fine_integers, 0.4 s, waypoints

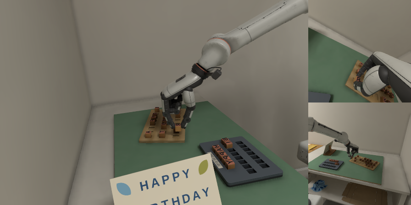R 620 -233 78, 3 -2 -100, 91 -41 4, 5, tips 21 45 176, 23 82 178, 9 62 100, -14 57 89, -30 57 80. Base. Camera 890 456 431, -25 -91 -34, -95 30 -9
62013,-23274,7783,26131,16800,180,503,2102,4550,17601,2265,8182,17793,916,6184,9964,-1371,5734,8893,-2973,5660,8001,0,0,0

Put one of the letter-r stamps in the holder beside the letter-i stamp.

57268,-16317,8929,24987,18374,-1283,0,2314,6395,17125,2556,6377,17192,920,6190,9401,-1415,5835,8347,-2962,5796,7565,-1,-6,-1
